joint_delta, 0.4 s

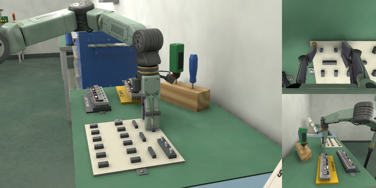R joints -37 103 98 106 79 79 -69, 699 -131 783, 0 -1 -100, 3 -100 1, 70. Torso joints 597. Base. Camera 499 -941 1130, 20 93 -30, 98 -22 -1

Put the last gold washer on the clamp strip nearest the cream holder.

R503499501491500501505500
